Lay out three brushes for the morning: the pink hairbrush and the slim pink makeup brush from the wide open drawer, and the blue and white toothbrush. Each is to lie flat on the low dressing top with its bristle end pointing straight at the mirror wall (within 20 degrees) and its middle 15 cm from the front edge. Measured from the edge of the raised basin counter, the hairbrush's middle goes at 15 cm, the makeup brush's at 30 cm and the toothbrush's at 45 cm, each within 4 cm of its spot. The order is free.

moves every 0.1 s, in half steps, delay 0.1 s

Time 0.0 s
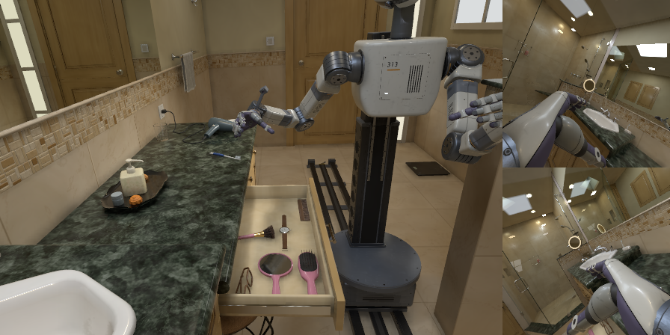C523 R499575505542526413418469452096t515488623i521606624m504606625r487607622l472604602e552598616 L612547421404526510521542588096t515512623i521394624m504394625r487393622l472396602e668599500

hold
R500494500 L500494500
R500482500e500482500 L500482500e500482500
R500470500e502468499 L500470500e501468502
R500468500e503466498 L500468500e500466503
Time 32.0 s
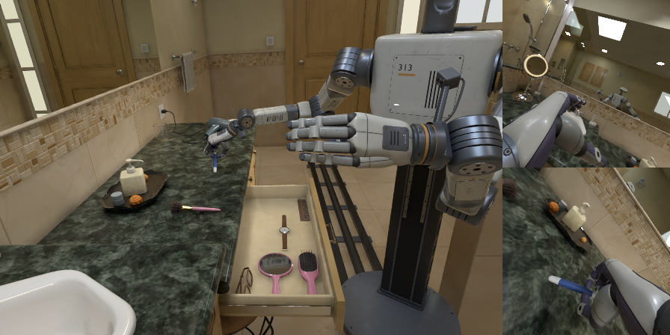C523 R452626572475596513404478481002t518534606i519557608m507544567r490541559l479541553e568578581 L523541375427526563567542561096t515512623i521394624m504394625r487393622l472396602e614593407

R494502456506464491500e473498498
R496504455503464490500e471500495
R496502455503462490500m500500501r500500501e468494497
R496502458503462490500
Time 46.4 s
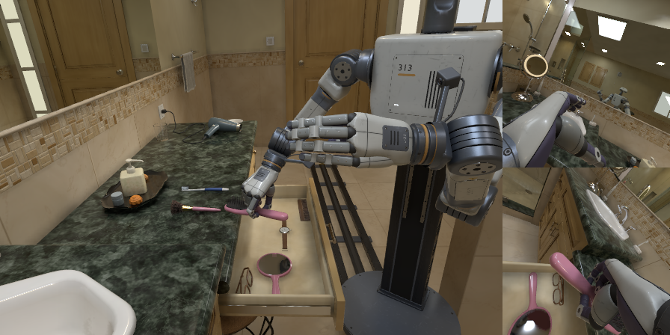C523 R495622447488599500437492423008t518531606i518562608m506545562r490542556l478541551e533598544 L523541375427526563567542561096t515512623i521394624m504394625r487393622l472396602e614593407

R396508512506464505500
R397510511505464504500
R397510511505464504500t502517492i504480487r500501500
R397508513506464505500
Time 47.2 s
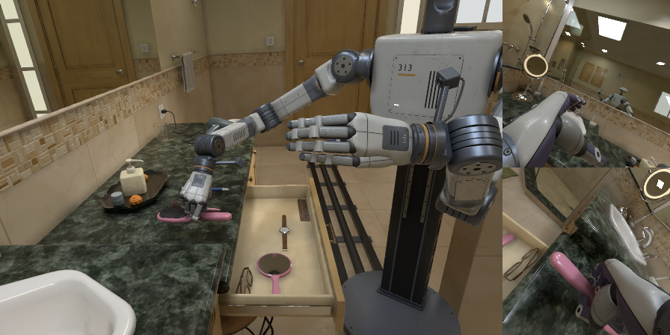C523 R451627452481598502486499401008t519531606i518562608m506545562r490543556l478541551e509576542 L523541375427526563567542561096t515512623i521394624m504394625r487393622l472396602e614593407

R477572503502490503500
R496566501
R501548502t501513495i503484491
R501526502t500505498i501494497
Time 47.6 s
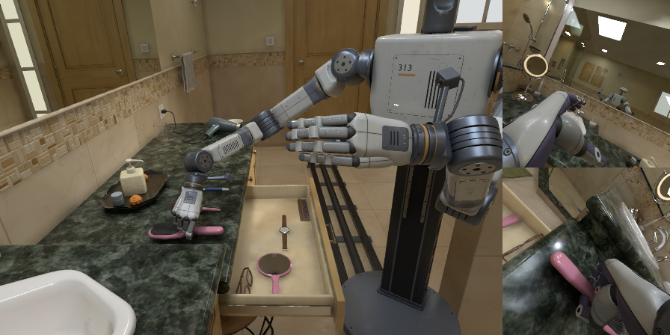C523 R445641452480598502493500400008t519531606i518562608m506545562r490543556l478541551e509580534 L523541375427526563567542561096t515512623i521394624m504394625r487393622l472396602e614593407

Rt500499500i500501500
Rt500496501i498503500
Rt500495501i499505500
Rt498490499i498511500m500499505r500498503l500500503
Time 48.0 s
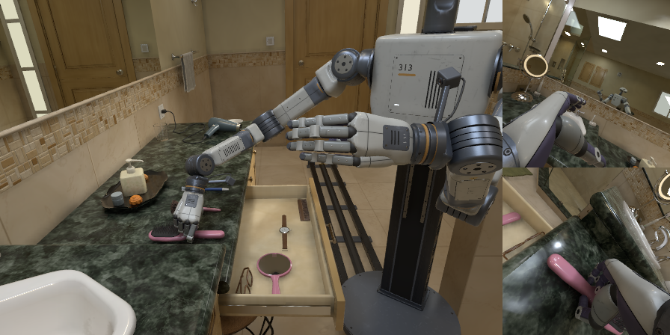C523 R446642452479598501493500400012t519528607i518564608m506545562r490543556l478541551e510582534 L523541375427526563567542561096t515512623i521394624m504394625r487393622l472396602e614593407

Rt497490499i498512500m500499506r500497504l500499503
Rt497491499i498510500m500501507r500498506l501498506
Rt499499500i499506500m500500506
Rt500503500m500500505l500500503
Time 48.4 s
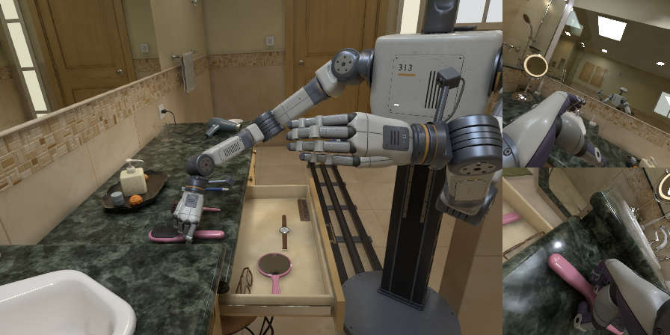C523 R446643452479598502493500400027t516518606i516575607m506544569r490540561l479540556e510582534 L523541375427526563567542561096t515512623i521394624m504394625r487393622l472396602e614593407

Rm500499504r500500502l500500502
Ri500500501r500500502l500500502
Rr500500502
Ri500499501r500500502
Ri500498501
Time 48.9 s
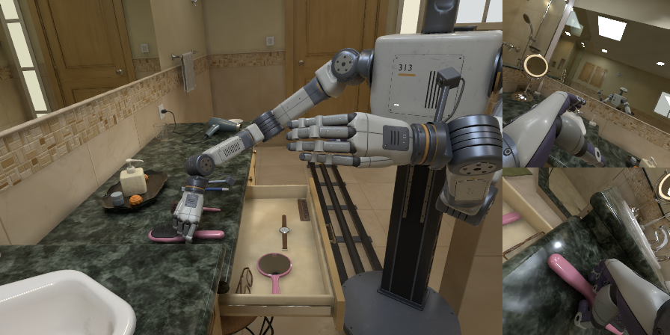C523 R446642452479598502493500400023t516521606i516576607m506544574r490540565l479540559e510582534 L523541375427526563567542561096t515512623i521394624m504394625r487393622l472396602e614593407

Ri500498501
Ri500497501
R498490501t500497500i499501500
R498470501
R504442499i500502499
R514420499
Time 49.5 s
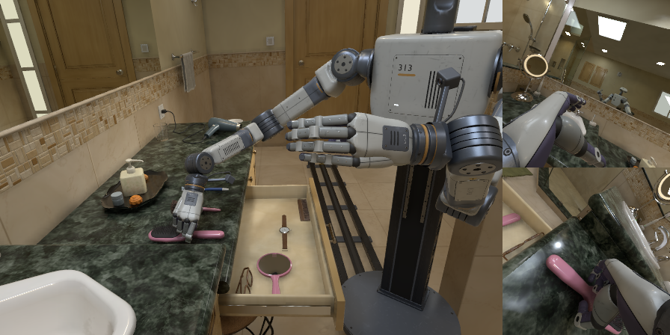C523 R445640452479598502493500400025t516520606i516575608m506544574r490540566l479540559e509581535 L523541375427526563567542561096t515512623i521394624m504394625r487393622l472396602e614593407

R538420504t499492508i499508509
R568436506t499491509i499508509
R592452508i499507507
R603462507
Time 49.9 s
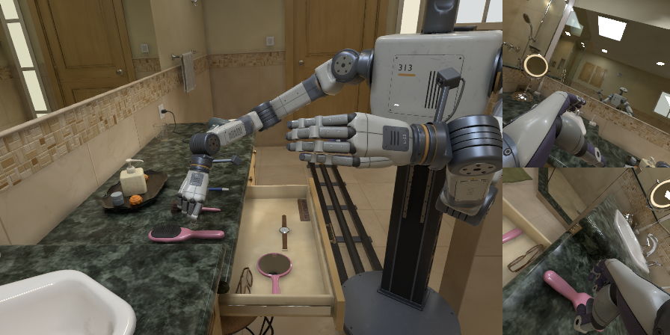C523 R453624453479598502493500400035t516513612i515582615m506544574r490540566l479540559e508573544 L523541375427526563567542561096t515512623i521394624m504394625r487393622l472396602e614593407

R606470507
R606472507
R606472507
R606472507e514482532
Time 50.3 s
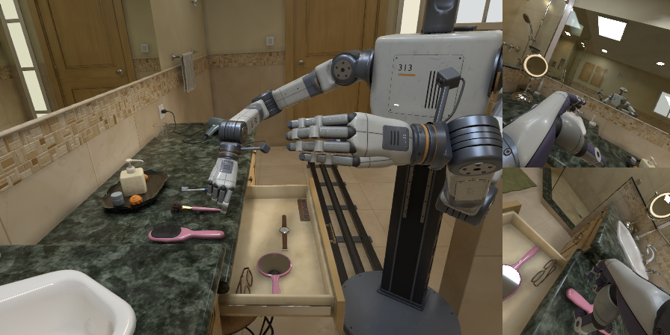C523 R476617454479598502493500400039t515510615i515585617m506544574r490540566l479540559e511566555 L523541375427526563567542561096t515512623i521394624m504394625r487393622l472396602e614593407

R599474507e517494525
R589476508
R564482504
R528492501
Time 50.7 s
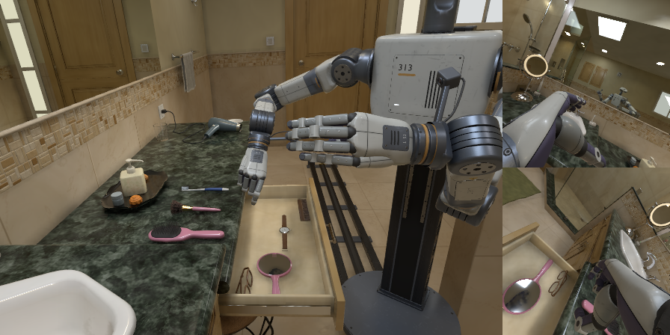C523 R497611456479598502493500400039t515510615i515585617m506544574r490540566l479540559e514563561 L523541375427526563567542561096t515512623i521394624m504394625r487393622l472396602e614593407

hold
hold
R500500500
hold
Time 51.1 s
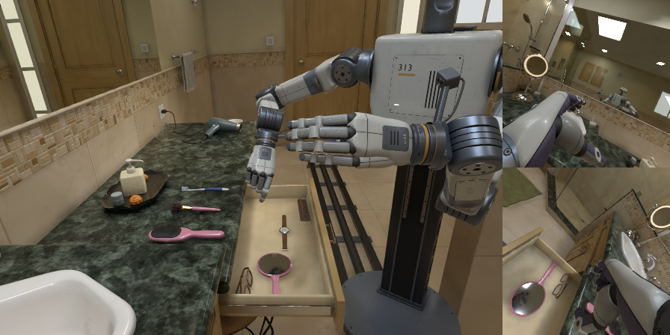C523 R501610456479598502493500400039t515510615i515585617m506544574r490540566l479540559e514563562 L523541375427526563567542561096t515512623i521394624m504394625r487393622l472396602e614593407

hold
hold
hold
hold
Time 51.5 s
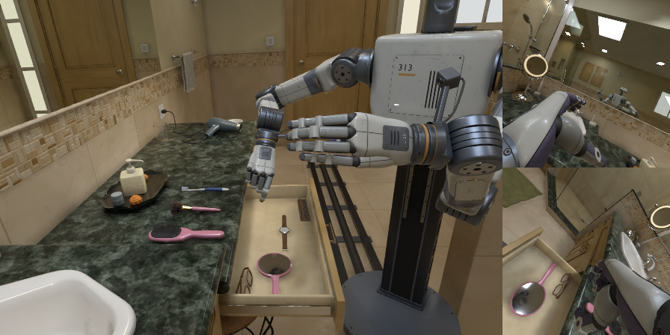C523 R501610456479598502493500400039t515510615i515585617m506544574r490540566l479540559e514563562 L523541375427526563567542561096t515512623i521394624m504394625r487393622l472396602e614593407

hold
hold
hold
hold
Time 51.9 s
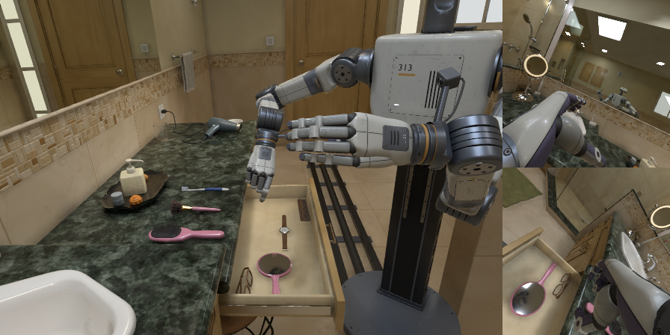C523 R501610456479598502493500400039t515510615i515585617m506544574r490540566l479540559e514563562 L523541375427526563567542561096t515512623i521394624m504394625r487393622l472396602e614593407

done
